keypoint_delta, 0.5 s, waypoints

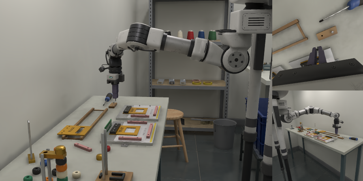R -110 355 1520, -1 100 1, 31 0 95, 8. Base. Camera 425, 0 21 98, 100 1 0

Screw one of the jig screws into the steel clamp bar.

R537494442523499509478499486 B500500500
